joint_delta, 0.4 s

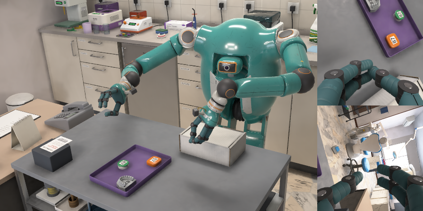R joints 40 59 -22 104 11 -38 67, 673 -326 253, 98 7 -16, 17 -20 96, 22, tips 0 -20 146, 12 19 147, -12 19 147. L joints 83 39 -60 77 -94 64 -76, 598 7 146, 21 -48 -85, -63 -73 25, 0, tips 0 5 144, 12 -4 146, -12 -3 146. Torso joints 471. Base. Camera 1730 497 853, -80 -44 -41, -46 89 -7

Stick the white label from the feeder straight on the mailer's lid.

R500500500500499500500499t500500500i500500500m500500500 Lt500498499i500501500m500501499 B508490500
